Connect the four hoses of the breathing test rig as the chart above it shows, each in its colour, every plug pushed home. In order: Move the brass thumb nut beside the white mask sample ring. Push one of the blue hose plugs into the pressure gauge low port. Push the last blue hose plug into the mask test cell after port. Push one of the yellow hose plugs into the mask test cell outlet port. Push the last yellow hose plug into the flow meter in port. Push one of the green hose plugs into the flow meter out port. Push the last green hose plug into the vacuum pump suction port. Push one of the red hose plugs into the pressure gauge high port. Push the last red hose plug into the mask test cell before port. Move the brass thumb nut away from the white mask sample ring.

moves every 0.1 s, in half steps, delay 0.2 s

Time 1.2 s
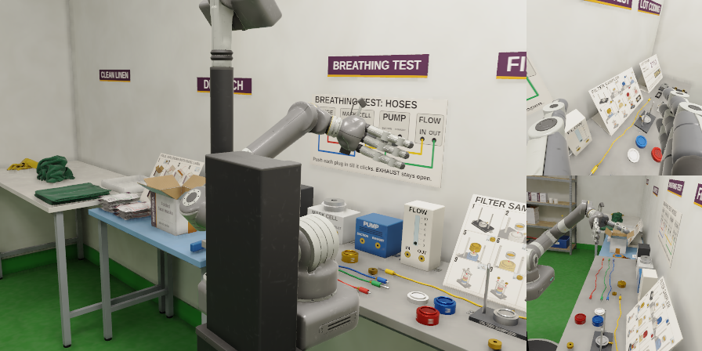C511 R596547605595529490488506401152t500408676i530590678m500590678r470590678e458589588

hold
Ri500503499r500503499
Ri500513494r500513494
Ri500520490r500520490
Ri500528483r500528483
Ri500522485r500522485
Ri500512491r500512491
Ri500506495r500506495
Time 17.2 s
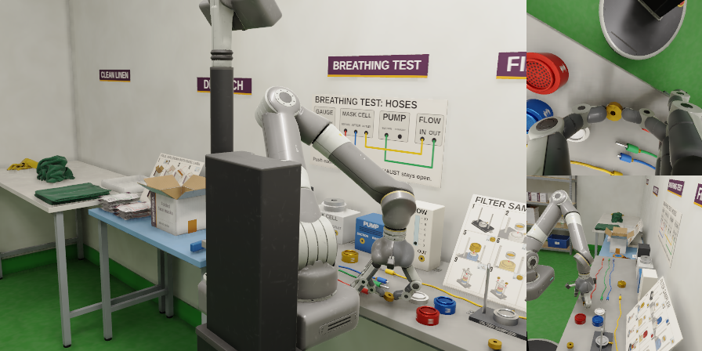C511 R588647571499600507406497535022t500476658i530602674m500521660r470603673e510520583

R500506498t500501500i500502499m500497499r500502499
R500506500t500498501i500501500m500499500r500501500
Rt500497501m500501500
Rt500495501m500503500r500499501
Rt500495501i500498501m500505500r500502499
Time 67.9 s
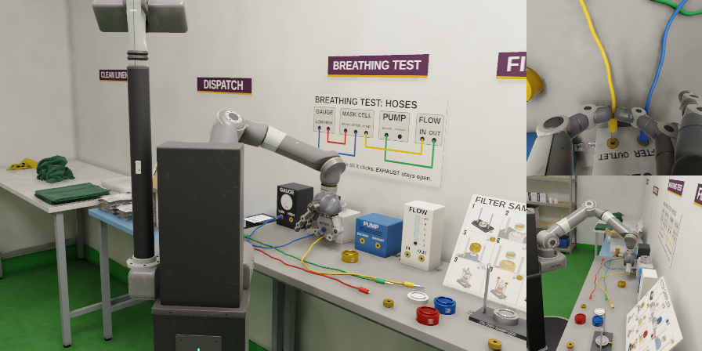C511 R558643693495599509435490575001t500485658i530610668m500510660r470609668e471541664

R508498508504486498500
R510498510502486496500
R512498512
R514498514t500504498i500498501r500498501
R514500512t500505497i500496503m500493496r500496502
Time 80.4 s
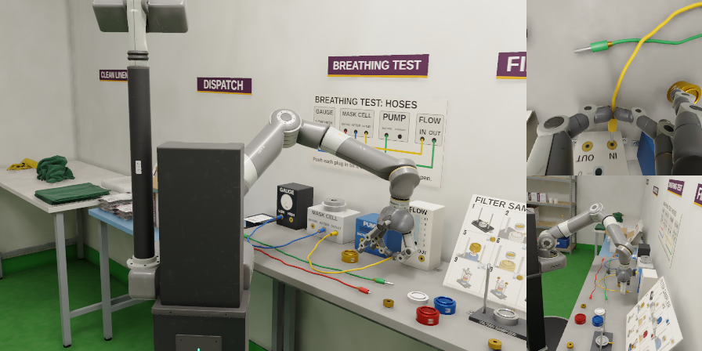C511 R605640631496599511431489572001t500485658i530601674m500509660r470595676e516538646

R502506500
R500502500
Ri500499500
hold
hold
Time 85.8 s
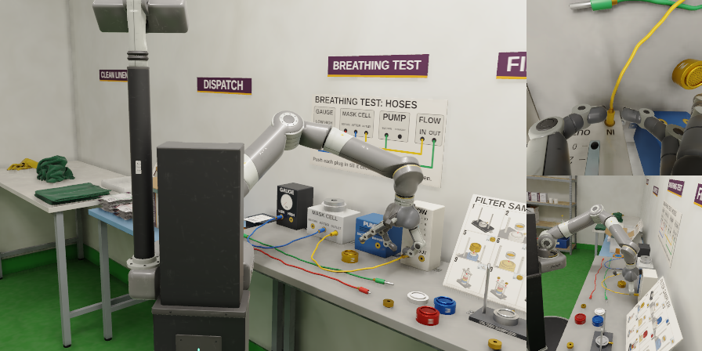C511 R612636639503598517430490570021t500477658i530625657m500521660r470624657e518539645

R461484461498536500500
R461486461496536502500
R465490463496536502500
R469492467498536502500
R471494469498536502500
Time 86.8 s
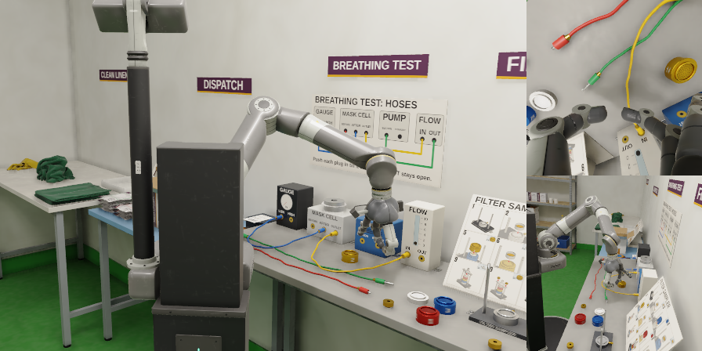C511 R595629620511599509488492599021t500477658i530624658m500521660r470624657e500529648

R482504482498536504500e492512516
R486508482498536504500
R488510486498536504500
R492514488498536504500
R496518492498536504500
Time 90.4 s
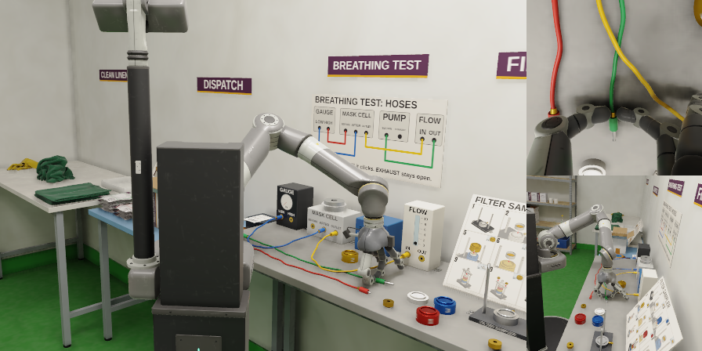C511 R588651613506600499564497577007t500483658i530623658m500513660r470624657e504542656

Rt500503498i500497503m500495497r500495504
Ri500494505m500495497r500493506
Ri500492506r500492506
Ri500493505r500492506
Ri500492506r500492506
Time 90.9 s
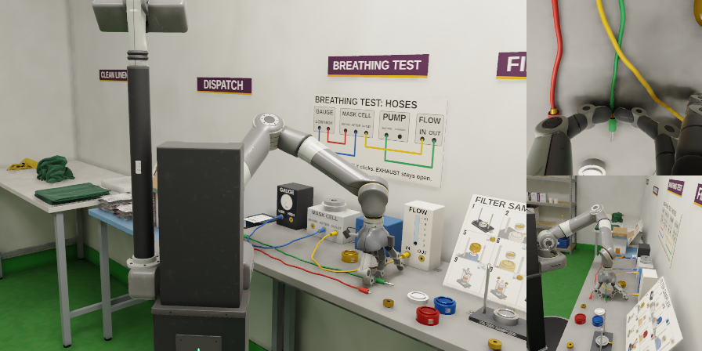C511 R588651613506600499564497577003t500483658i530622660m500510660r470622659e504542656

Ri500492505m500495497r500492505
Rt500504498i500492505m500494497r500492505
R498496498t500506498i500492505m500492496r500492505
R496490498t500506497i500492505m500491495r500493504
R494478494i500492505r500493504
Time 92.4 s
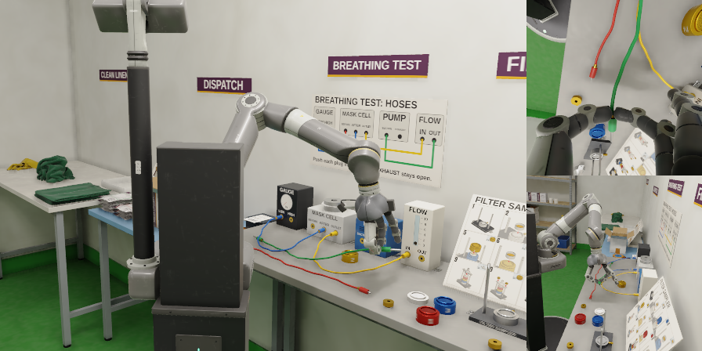C511 R586621598521598502547488587002t500484658i530597675m500509660r470596675e491524648

R511406448496476486500e487466464
R511406448494478488500r500499500e491468464
R511412452492478488500
R515434468492476492500t500505497i500502499m500492496r500502499
R518460484492474494500t500503498i500507497m500495497r500508496
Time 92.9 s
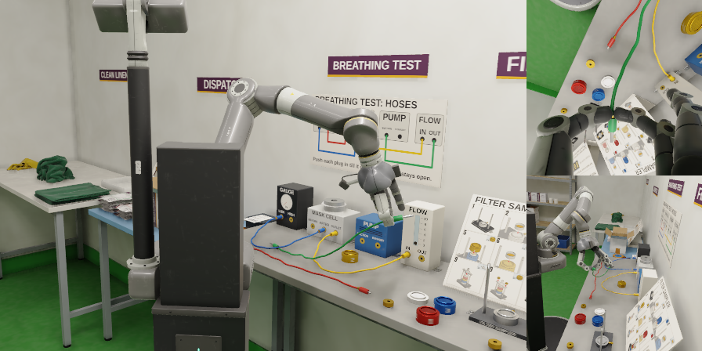C511 R589595584535593506524484596001t500485658i530595676m500509660r470595676e487514638

R524498508494472498500i500511495r500512494
R523532532494470502500t500504498i500510495m500493497r500510495
R527560551494468504500
R529576561496466506500t500505497i500501499m500492496r500501499
R529582565496466506500t500506497i500499500m500491495r500499501
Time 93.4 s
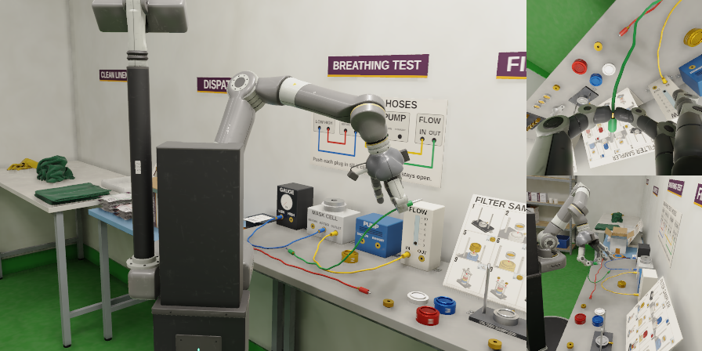C511 R595586581538592511495491599002t500485658i530605672m500510660r470605671e489510631

R529582565496466506500i500497501r500497502
R529580565498466508500t500504498i500499500m500494497r500499500
R529578563498466512500i500503498r500503498
R529576561496468516500i500506497r500506496
R527574561496468518500
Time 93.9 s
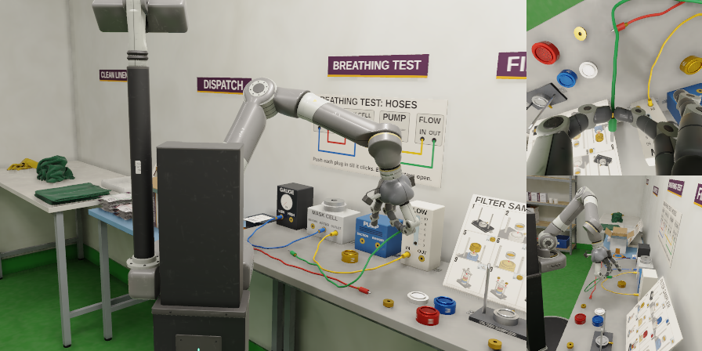C511 R602606597528595517466493594001t500485658i530604671m500509660r470605672e501515632

R527572559496470520500i500504498r500504498e568558513
R527570555496470520500e568564511
R525568550498474518500e560560507
R519562542498478514500
R515552530498484510500
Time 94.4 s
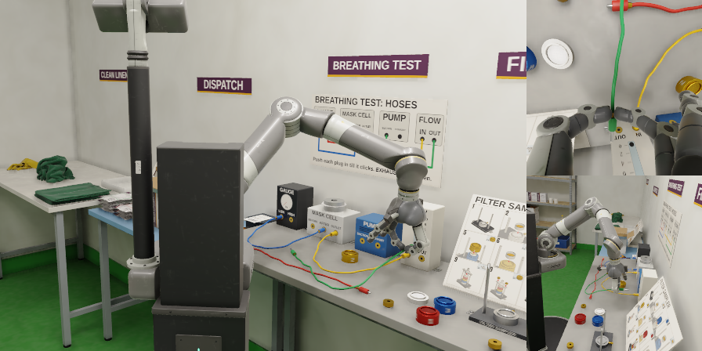C511 R610629615503598517439488578002t500484658i530611668m500509661r470611667e520530635

R510540520500492506500r500500499
R506526510502496502500
R502514502i500498501r500498501
R500506500500500500500i500496502r500495503
Ri500495503r500494504
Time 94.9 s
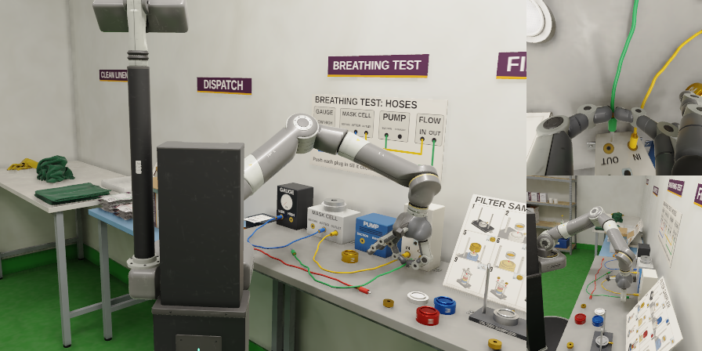C511 R614642622491598516430483570002t500484658i530611667m500509661r470611667e529541636

R500500500i500494503r500494504
hold
Ri500496502r500497502
hold
hold
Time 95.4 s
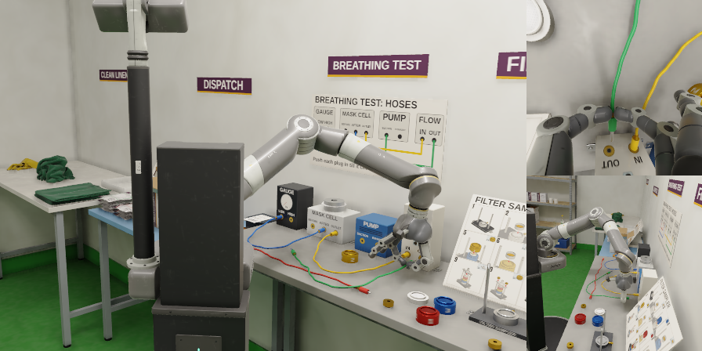C511 R614643622491598516430483570002t500484658i530604671m500509661r470604672e530542636

R504500504500502500500i500498501r500498501
R510500510500504500500i500499501m500495497r500499500
R514500514500506500500i500501500r500500499
R516500516500506498500r500502499
R516500514t500503498i500502499r500503499
R514500514500502500500i500502499r500503499
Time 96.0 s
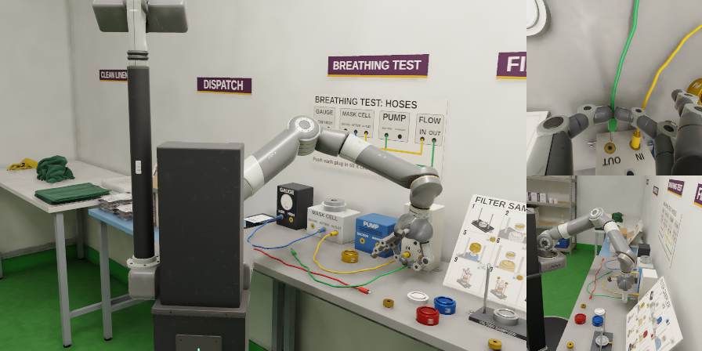C511 R616643624492598516432483571002t500485658i530602673m500510661r470601673e530543636

R512500510r500502499
R510500508502500500500i500502499
R508500508504496496500i500502499
R508500508504492494500r500501499
R508498508506490494500
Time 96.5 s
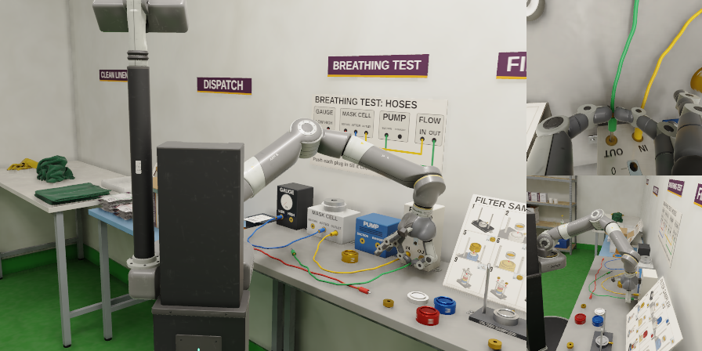C511 R619643628492598516434483573002t500484658i530605671m500510661r470605671e532545635

R508498508506490494500
R512498510t500504498
R512498516i500499500m500494497r500498501
R514498518i500498501r500497502
R514498514r500498501
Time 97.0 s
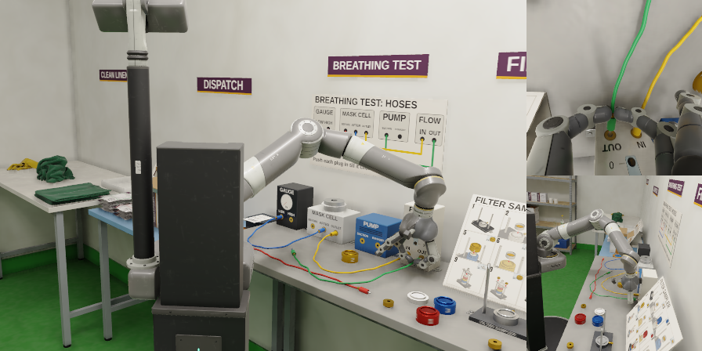C511 R621643629495598520428483567002t500484659i530606671m500509660r470606670e533545635

R516496518r500500501
R518496520t500505497r500501499
R522496524502498498500i500499500m500493496r500499500
R520496522t500506497i500497502m500492496r500497501
R514494516i500495502m500491495r500495503
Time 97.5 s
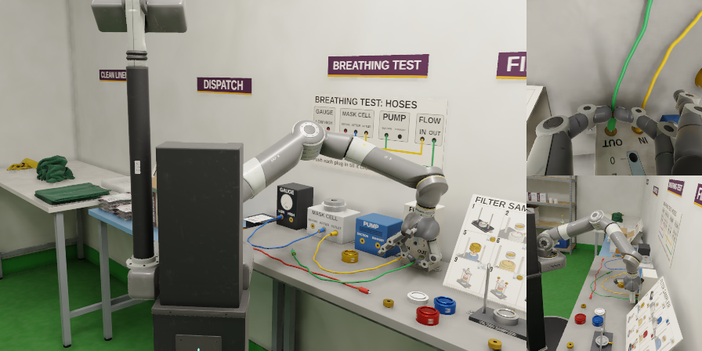C511 R624643631495598520428483567002t500484659i530605672m500510661r470605671e534546634

R514494516t500506496i500494503r500494503
Rr500494503
Rt500506496i500496502r500495502
R510496514
R506496510
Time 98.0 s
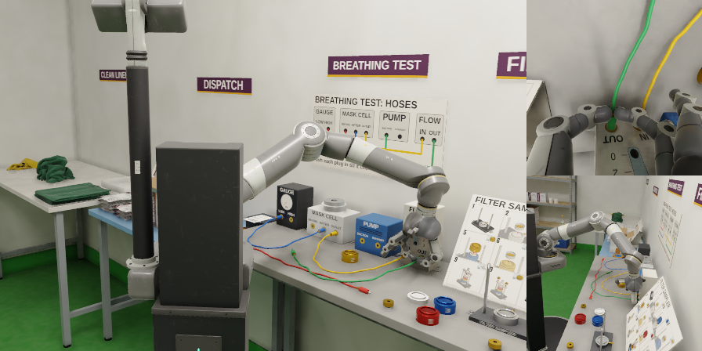C511 R625643632495598520427483567002t500484659i530599674m500510661r470599674e535547634

R502496506
R498498502
R494498500
R492498498
R494498496
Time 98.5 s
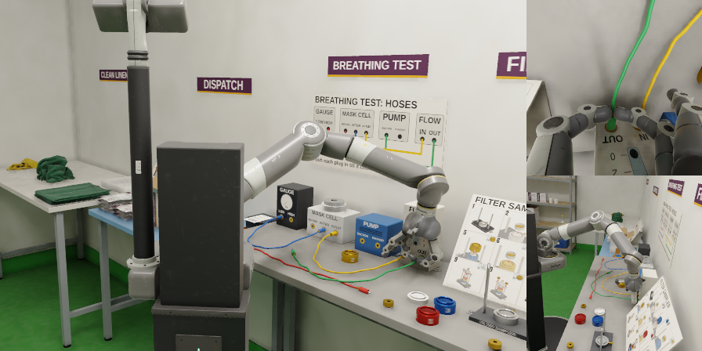C511 R625643632496598520427483567002t500484659i530596676m500509660r470595676e534546634

hold
Rt500505498i500501499m500496498r500501500
Ri500504498m500495497r500505498
R498500498t500505497i500505498
Rt500502498i500510495m500499498r500510495
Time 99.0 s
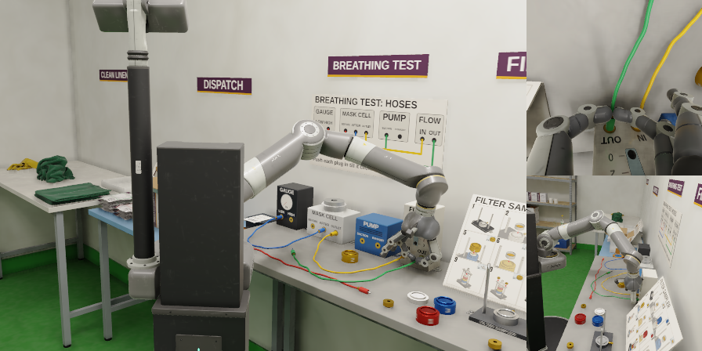C511 R624643632496598520427483566000t500485658i530596676m500508660r470595676e534546634

Rt500496499i500518489m500506499r500518489
Rt500492499i500519488m500512500r500519487
Rt500492500i500517488m500512501r500516489
Ri500510491m500508501r500511491
hold
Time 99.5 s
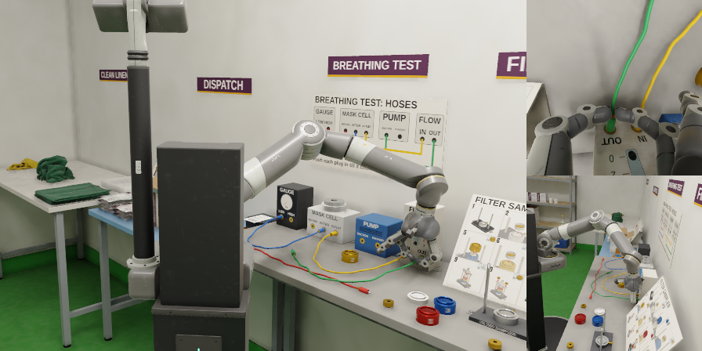C511 R624643632495598520427483566007t500482658i530614665m500513659r470614666e534546634

Ri500503497
Ri500503497
Ri500503497
Ri500503497
Ri500503497
Ri500503497
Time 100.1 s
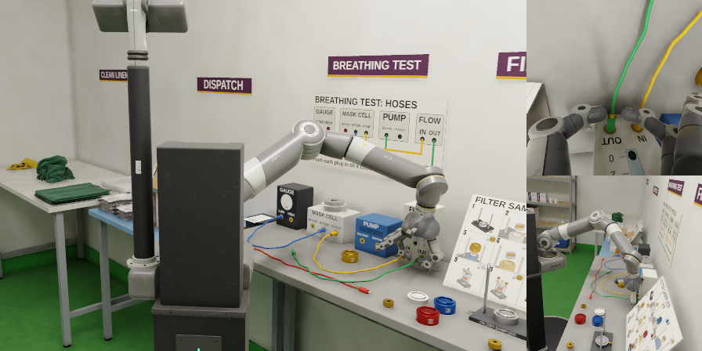C511 R624643632495598520427483566021t500477658i530620661m500521660r470625657e534546634

R500494500
R498486498i500503497
R490474496i500503497
R482468498500498496500
R470466501502494490500
R454468507502492486500i500506495
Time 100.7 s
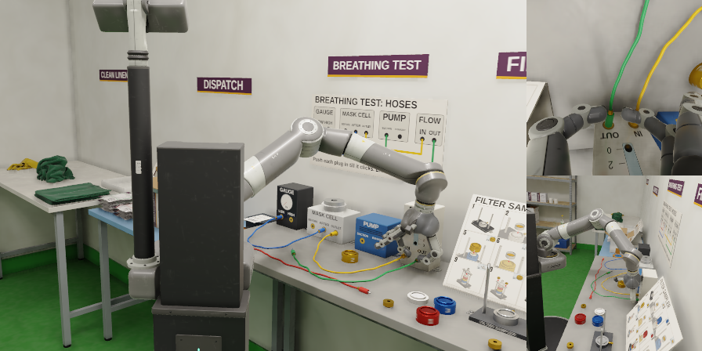C511 R623640631496598520427483566021t500477658i530616664m500521660r470625657e533544634

R438472517504488478500
R428480525504484474500
R419486526505482472500i500505496e391448528
R415490528505482472500i500505496
R409490530504480474500i500505496
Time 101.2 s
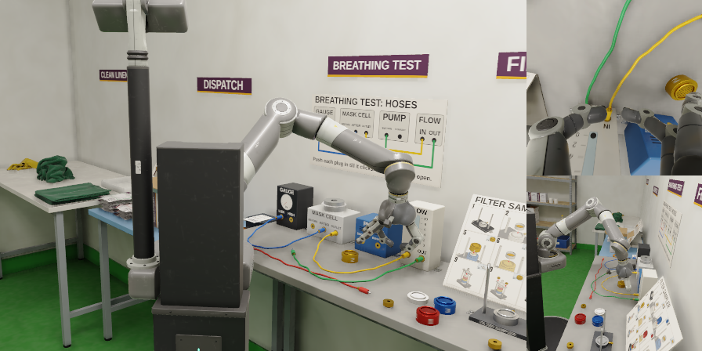C511 R609632635510597524419494559021t500477658i530618663m500521660r470625657e513529641

R405492532502480478500i500504496
R403496534500480482500
R399498536498478486500i500503497e400466486
R399500536496478492500e408476486
R401502538494478498500i500503497e414482484
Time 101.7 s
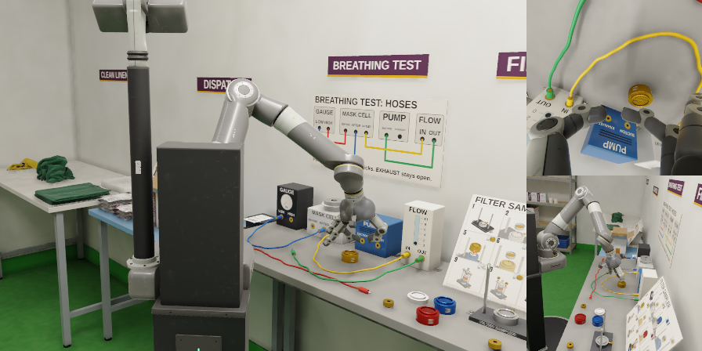C511 R582629645528591531410514541021t500477658i530621660m500521660r470625657e483516641

R403504538490478504500i500504496
R405506538486478508500
R407510538482478512500
R411514536480478516500
R417518536478480518500
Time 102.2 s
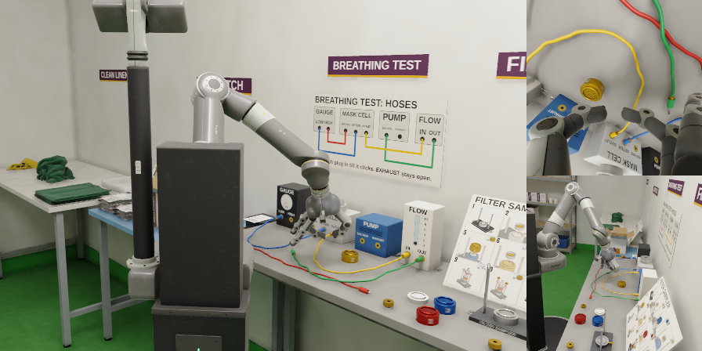C511 R555630655522593529403516519021t500477658i530621660m500521660r470625657e459511637

R421520532476482518500
R429520531476484518500
R442516525480486516500
R462512517486490512500
R478508512492494508500
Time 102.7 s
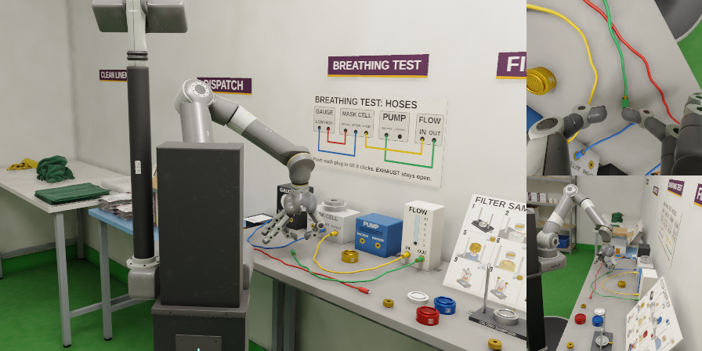C511 R532635664504599511400504500021t500477658i530622660m500521660r470625657e446516641

R488504506496496504500
hold
hold
R500500500
hold
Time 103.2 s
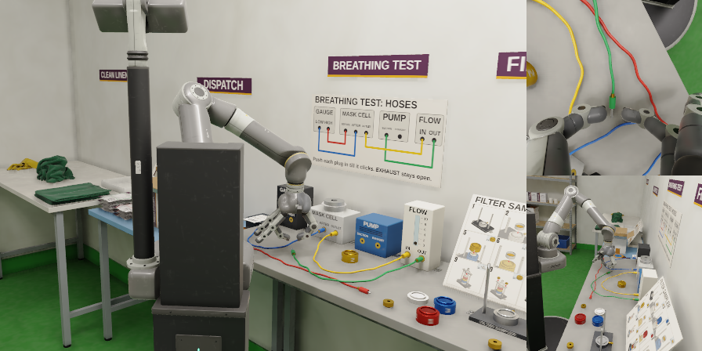C511 R528637666499600505400499495021t500477658i530622660m500521660r470625657e445519643

hold
R500510500
R502522498
R502536496
R502544496500498500500e511522526
R502542498e511520526
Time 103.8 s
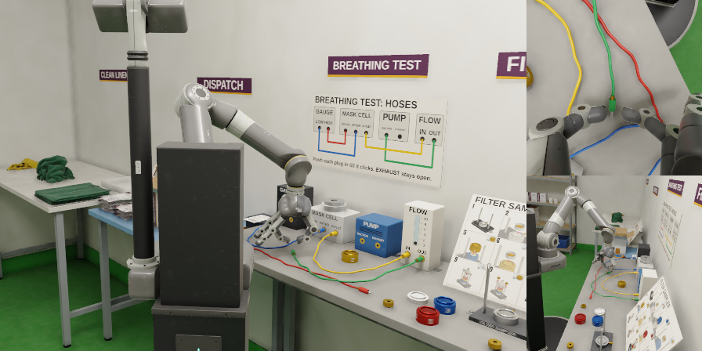C511 R528639666499600505400499495021t500477658i530622660m500521660r470625657e445519644

R500532498e512514518
R500524498e508512512
R500520500e506510510
R500516500e506508508
R500510500e504504504
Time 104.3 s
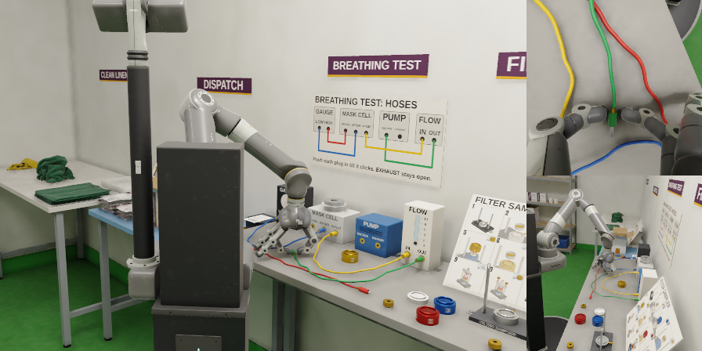C511 R528649665499600505400499494021t500477658i530622660m500521660r470625657e448524650

R500504500e502502502
Re502502500
hold
Rt500504500i500503497m500496500
Rt500505500m500495500
Rm500495500
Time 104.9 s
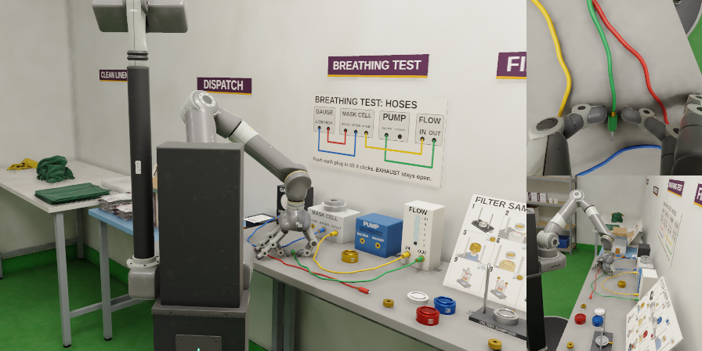C511 R528652665499600505400499494021t500477658i530622660m500521660r470625657e449525651

Rt500504500m500495500
Rt500503500m500495500
Rt500503500m500495500
Rt500499500m500499500
Rt500500499i500503498m500498498r500498502
